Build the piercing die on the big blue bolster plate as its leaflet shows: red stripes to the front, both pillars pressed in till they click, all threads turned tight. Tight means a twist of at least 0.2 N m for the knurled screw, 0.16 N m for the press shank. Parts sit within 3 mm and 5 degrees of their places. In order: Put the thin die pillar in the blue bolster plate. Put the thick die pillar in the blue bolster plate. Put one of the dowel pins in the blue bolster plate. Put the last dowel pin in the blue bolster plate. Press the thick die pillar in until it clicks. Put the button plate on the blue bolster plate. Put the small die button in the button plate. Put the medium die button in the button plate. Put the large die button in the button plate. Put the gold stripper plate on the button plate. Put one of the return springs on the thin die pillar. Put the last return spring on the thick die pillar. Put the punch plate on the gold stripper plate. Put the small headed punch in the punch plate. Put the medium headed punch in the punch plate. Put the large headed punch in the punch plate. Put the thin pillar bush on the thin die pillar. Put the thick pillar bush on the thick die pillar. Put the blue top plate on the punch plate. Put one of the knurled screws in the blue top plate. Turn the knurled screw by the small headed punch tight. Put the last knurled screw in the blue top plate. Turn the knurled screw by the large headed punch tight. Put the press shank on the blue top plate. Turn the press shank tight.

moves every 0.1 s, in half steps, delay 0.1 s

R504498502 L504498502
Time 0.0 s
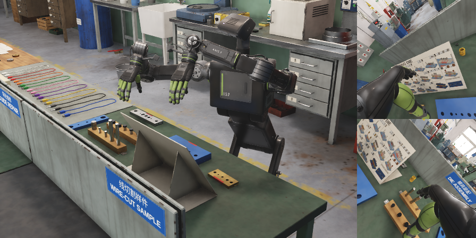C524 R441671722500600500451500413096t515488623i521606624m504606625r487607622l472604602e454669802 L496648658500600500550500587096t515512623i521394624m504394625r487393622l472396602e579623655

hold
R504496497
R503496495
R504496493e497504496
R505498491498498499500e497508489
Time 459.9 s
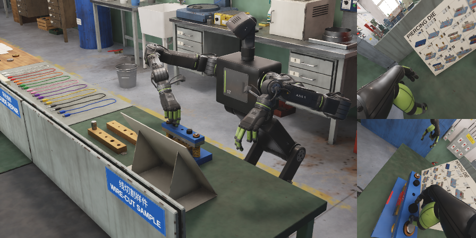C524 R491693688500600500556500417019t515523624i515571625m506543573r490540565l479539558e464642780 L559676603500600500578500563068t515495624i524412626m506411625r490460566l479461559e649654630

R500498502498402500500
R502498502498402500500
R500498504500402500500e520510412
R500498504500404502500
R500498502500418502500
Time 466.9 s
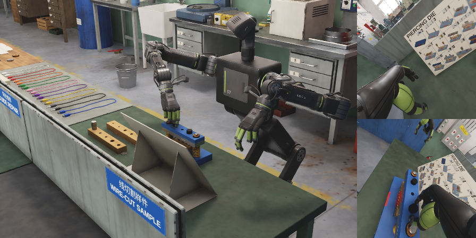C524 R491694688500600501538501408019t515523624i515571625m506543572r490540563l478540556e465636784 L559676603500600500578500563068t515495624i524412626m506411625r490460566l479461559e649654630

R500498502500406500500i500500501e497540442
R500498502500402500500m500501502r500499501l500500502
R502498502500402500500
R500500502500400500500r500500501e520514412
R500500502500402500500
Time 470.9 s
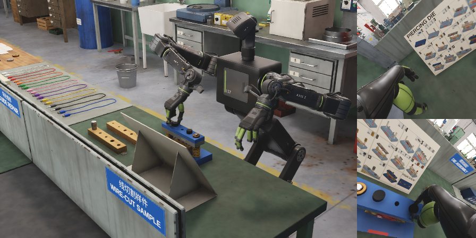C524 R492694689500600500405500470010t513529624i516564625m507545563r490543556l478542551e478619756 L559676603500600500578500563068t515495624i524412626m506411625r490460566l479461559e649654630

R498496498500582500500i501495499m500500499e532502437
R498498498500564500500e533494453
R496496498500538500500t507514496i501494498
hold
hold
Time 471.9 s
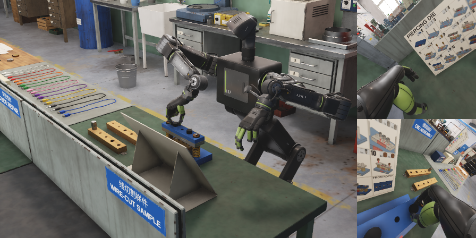C524 R492694689499600499404500526010t514530624i515565624m507545562r490543556l478542551e484618746 L559676603500600500578500563068t515495624i524412626m506411625r490460566l479461559e649654630

Rt507512497
R496498500t503505499i500497500
R492496497t500499500i500501500
R492496495502484500500t500498500i500503500
R496498498502462498500t501498500i500504500
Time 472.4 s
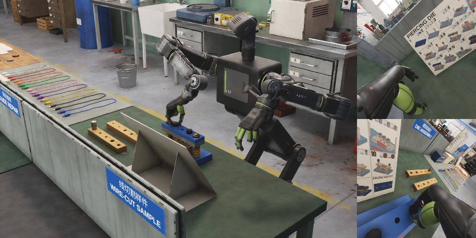C524 R491694688499600499403499525014t512526625i515565625m507545562r490543556l478542551e484618746 L559676603500600500578500563068t515495624i524412626m506411625r490460566l479461559e649654630

R498498502502436498500i500502500
R498498504500416498500e470496561
R500498504500406500500i500499500
R500498504502402500500t499502499
R500498504502400500500t499503499e462524589
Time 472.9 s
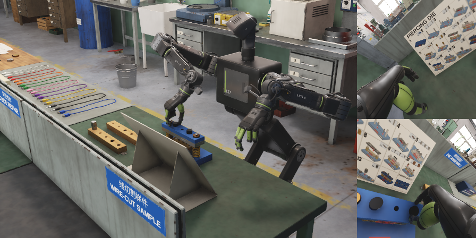C524 R491694688500600501415500448018t515523625i515568625m507545562r490543556l478542551e475619764 L559676603500600500578500563068t515495624i524412626m506411625r490460566l479461559e649654630

R500498504500400498500
R500498502498408498500t499503499e473532576
R500498502498416500500t499503499e485520557
R500498502500420500500
R500498502500424498500
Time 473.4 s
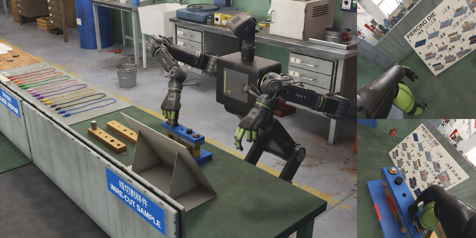C524 R491694688499600501483501401015t513526624i515567625m507545562r490543556l478542551e469626782 L559676603500600500578500563068t515495624i524412626m506411625r490460566l479461559e649654630

R500496502498428498500
R500498502498430498500e479562506
R500498502500426498500t500500501
R500498504500424500500
R500498504500416500500t501497501i500501500m500499503r500499502l500499502
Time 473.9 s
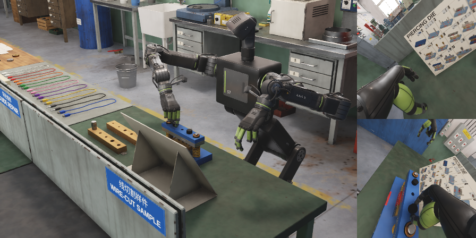C524 R491694688500600501543501410015t513526624i515567625m507545562r490543556l478542551e465638783 L559676603500600500578500563068t515495624i524412626m506411625r490460566l479461559e649654630

R502498504500406500500t501497500i500502500m500499506r500497504l500499503
R502498502500402500500r500498506e505532422
R500498502500400500500m500500505
R500498502500400500500r500500502l501500502e522508412
R500500504500402500500r500500501
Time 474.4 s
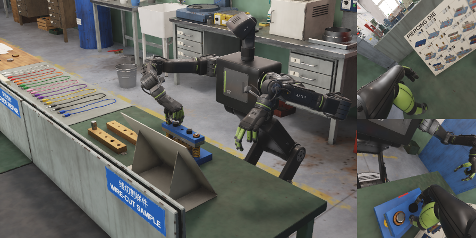C524 R491694688500600500597500477018t514523624i515570625m507543569r490540562l478541554e465649767 L559676602500600500578500563068t515495624i524412626m506411625r490460566l479461559e649654630

R500498504500416500500
R500498502500436502500l500500501
R498498504500464502500l500499501e515494465
R498500504502488502500i500500501
R500500504
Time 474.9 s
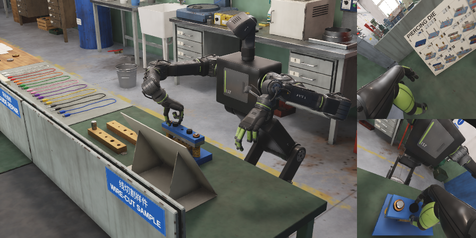C524 R491693688501600500594499535019t514523624i515571625m507544570r490540563l478540556e471649750 L559676602500600500578500563068t515495624i524412626m506411625r490460566l479461559e649654630

R500500502500500500500
Ri500498500
hold
Rt501503500m499500504r500500503l501499503
R502498504t501505500
hold
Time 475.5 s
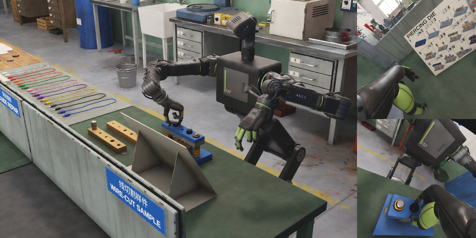C524 R491694688500600501594499535018t514524624i515571626m507543571r490540563l478539557e471649749 L559676603500600500578500563068t515495624i524412626m506411625r490460566l479461559e649653630

R502498504498502502500t500504500r500500501
R502498504t500503500
R503498506t500503500
R503498506500502500500t500503500
R502500504500520500500t500499500i500497499
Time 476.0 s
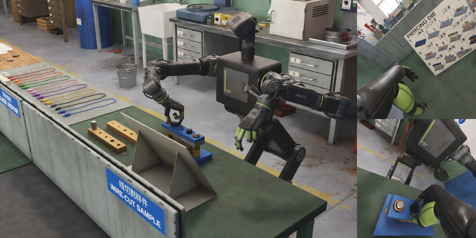C524 R491694688499600500594501534012t515530624i515570626m506543574r490540566l479539559e470649751 L559676603500600500578500563068t515495624i524412626m506411625r490460566l479461559e649653630

R502500504500542500500t501504499i501493499m500500499r500500499l500501499
R502498504500566500500t501508498i501490498m500500497r500500497l500501498e479496556
R502498504498586500500t501511497i501489497l501500497
R500498504498596500500t502511497m500500497r500500497l501500497e476492584
R500498504498598500500t502512497m500500497r500500497
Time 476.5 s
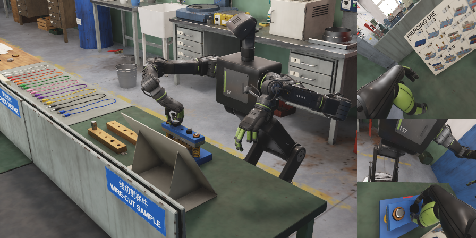C524 R492694689499600500599501487010t514530624i516566625m506543571r490540564l479539557e466649763 L559677603500600500578500563068t515495624i524412626m506411625r490460566l479461559e649654630

R500498502498598500500i501490498m500500497r500500497l500500498e490472581
R500498502498598500500t502511497m500500497r500500497l500500498
R500498502496590500500m500500497r500500497l500500498e505452557
R500498500496580500500e513438535
R500498500498574498500m500500497r500501498l500501498
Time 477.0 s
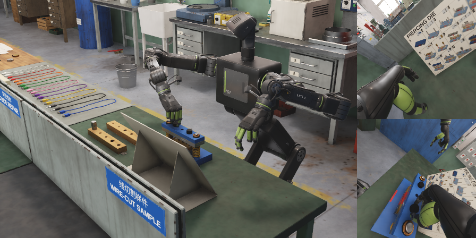C524 R491694689499600500545501411009t515531624i516566625m506544566r491540559l479539553e465637784 L559676603500600500578500563068t515495624i524412626m506411625r490460566l479461559e649654630

R500498502498572498500
R500498502500570500500
R500498502500570500500m500501499r499501499l500501499e508480483
R498498502500576500500
R498498502498582500500
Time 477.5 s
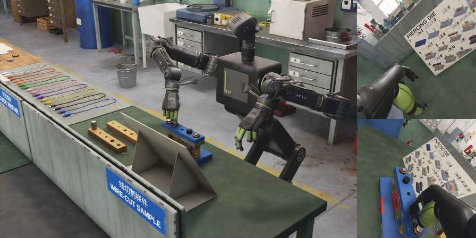C524 R492694689500600500480500402010t515530624i515566625m506544564r490541557l478541551e468627782 L559676603500600500578500563068t515495624i524412626m506411625r490460566l479461559e649654630

R498498502498588502500i501490497m500501499r500501499l500501499
R498498500500594500500e528468420
R496498502500598500500
R496498502500600500500e539476409
R496498502500600500500
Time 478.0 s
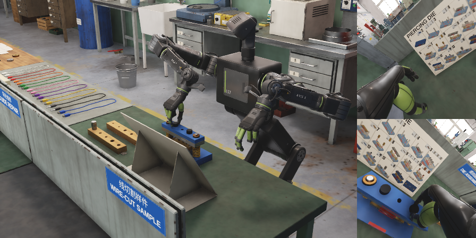C524 R492694689500600500413500451011t515529624i515565625m506545562r490542556l478542551e475620761 L559676603500600500578500563068t515495624i524412626m506411625r490460566l479461559e649654630

R498496504500598502500
R498496504500572502500
R498498504500540500500i501493498r500501500e519498470
R498498504500524498500
R498496504500518500500
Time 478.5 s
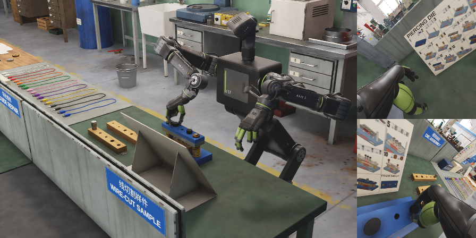C524 R492694688499600499401499511011t514528624i515564625m506545562r490542556l478542551e481620749 L559677602500600500578500563068t515495624i524412626m506411625r490460566l479461559e649654630

R498496504500518500500
R498498504500518498500
R498498504502512498500
hold
hold
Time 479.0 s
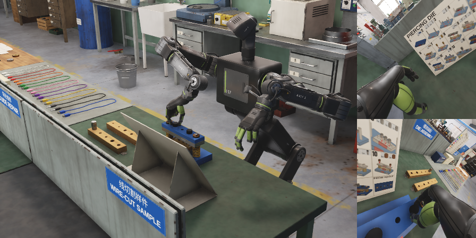C524 R492694688499600500403499526011t514528624i516564625m506545562r490543556l478542550e483620746 L559676603500600500578500563068t515495624i524412626m506411625r490460566l479461559e649654630

R500498504500500500500
hold
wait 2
R498498504t502509498i500495499
R496498504500498498500t501503500i500499500
R496498504500478496500t500499500i500501500
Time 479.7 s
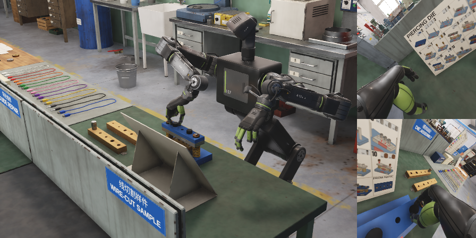C524 R492694688498600500403499526012t514528624i515564625m506545562r490543556l478542550e483620746 L559676603500600500578500563068t515495624i524412626m506411625r490460566l479461559e649654630

R498498504500452496500t500497500i500504500
R498500504500424498500t500497499i500505500
R500500504500404498500i500503500e465500575
R502498504500396498500
R502498504500394498500
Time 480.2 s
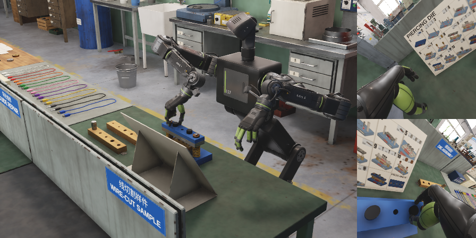C524 R491694688500600500404500474019t514523624i515569625m506545562r490543556l478542550e477620758 L559676603500600500578500563068t515495624i524412626m506411625r490460566l479461559e649654630

R502500504500394498500t500498500m500500501e463530595
R502500504500396500500t500499500i500501500m500499505r500498503l500499501
R502498502498406500500t501499500i500502500m500499506r500498507l501498505e483520569
R502498502498418498500m500500506r500498506l501497505
R502496502498424498500m500500506r500500502l501499506
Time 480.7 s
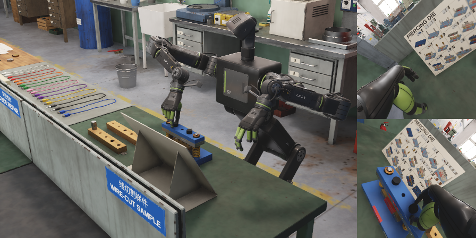C524 R491694689500600501473501404020t514522624i515570625m506544568r490541561l478540554e468627783 L559676603500600500578500563068t515495624i524412626m506411625r490460566l479461559e649654630

R500496502498426498500m500499505r500500502
R500496502498428498500r500500502l500500503e481556508
R500498502498428498500m500500502e478580494
R500500504498420500500r500500502e480602480
R500500504500410500500r500500502l500500501
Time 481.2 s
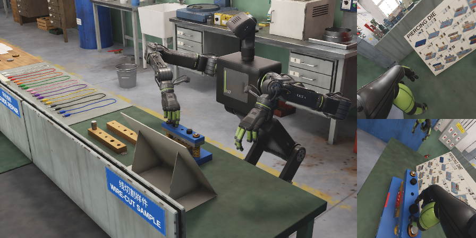C524 R491694689500600500541500409020t515522624i515571625m506543574r490540564l479539559e463645783 L559676603500600500578500563068t515495624i524412626m506411625r490460566l479461559e649654630

R498498504500402500500
R498498502498400500500t499498501
R500498502498414500500t499497501
R502498502500434500500t499499500
R502498504500462502500
